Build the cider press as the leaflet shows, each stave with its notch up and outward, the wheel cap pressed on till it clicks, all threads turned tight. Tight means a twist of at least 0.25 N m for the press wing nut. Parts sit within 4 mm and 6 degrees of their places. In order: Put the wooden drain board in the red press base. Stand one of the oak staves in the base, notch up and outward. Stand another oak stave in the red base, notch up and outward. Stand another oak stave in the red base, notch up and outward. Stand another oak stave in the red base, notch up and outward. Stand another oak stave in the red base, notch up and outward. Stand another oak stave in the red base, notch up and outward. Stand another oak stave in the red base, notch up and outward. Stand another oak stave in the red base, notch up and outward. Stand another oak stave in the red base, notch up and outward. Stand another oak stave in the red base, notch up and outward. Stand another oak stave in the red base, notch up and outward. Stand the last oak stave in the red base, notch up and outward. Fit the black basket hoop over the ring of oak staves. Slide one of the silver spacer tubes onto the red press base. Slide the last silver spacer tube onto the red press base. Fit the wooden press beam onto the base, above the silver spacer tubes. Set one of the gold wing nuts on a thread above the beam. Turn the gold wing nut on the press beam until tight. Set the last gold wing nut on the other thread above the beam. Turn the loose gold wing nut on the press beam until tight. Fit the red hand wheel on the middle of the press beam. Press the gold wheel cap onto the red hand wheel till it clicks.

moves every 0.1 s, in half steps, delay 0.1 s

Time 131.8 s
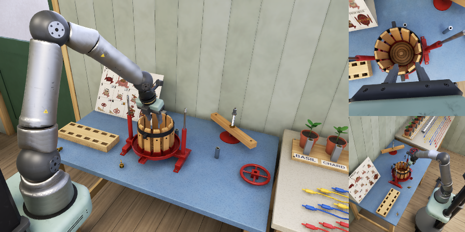C531 R487648494517594530588500452046e419537433

B500456500
B500447500
B500442499
B500442499
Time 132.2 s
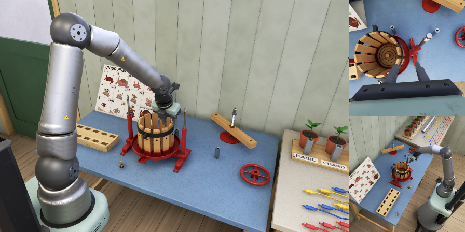C531 R510648484517594530588500452046e440537424

B500445500
B500452500
B500462500
B500475500
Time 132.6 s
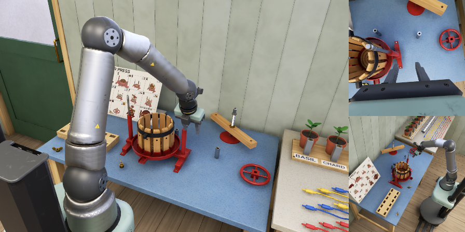C531 R527648476517594530588500452046e460537416

B500489500
hold
hold
hold
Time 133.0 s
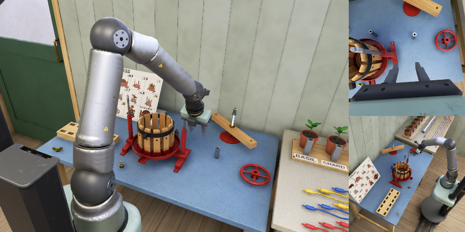C531 R529648475517594530588500452046e462537414

hold
hold
R511492511497500503500
R525490523492498503500
R545510543486496507500
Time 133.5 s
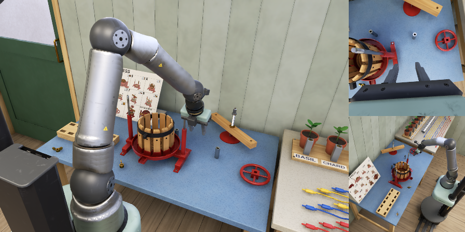C531 R532647478515595527588500452046e463539418

R561534556483494510500
R570556562480494511500
R570568560480494511500
R567578558481494509500
